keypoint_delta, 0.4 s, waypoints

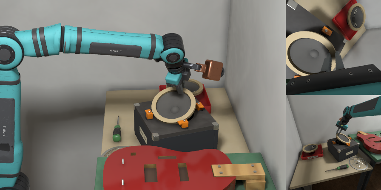R 133 831 1600, 20 90 39, 42 -43 80, 13. Base. Camera 1814, -1 47 88, 100 2 0

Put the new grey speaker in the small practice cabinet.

R522530542476509454467531437 B500500500
